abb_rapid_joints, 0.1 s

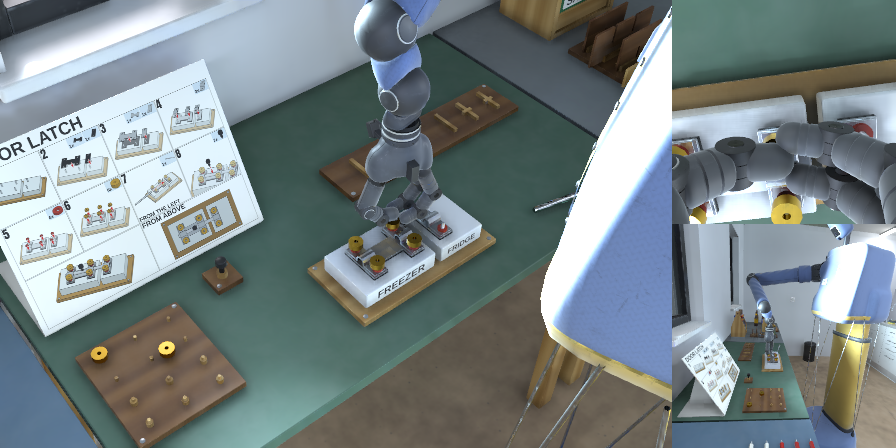R joints 82 40 -121 124 -62 -24 -69, 500 -191 74, 0 0 -100, -52 -85 0, 0, tips 0 -5 155, 15 4 159, -15 12 160. Torso joints 878. Base. Camera 49 766 1111, 36 -61 -71, -86 -52 1
MoveAbsJ [82.1,40.2,-120.9,124.0,-62.2,-24.5,-69.2], vmax, fine, tool0;
g_MoveTo 0.0;
Set_thumb [0.0,-5.4,155.0];
Set_index [15.2,4.1,159.1];
Set_middle [-15.2,12.1,159.9];
Set_torso [877.9];
Set_base [0.0,0.0,0.0];

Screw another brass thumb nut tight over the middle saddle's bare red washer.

MoveAbsJ [82.1,40.2,-120.9,124.0,-62.2,-24.4,-69.3], vmax, fine, tool0;
Set_thumb [0.0,-10.2,157.4];
Set_index [15.2,6.0,160.0];
Set_middle [-15.2,9.9,159.7];
Set_base [0.1,-0.1,0.0];
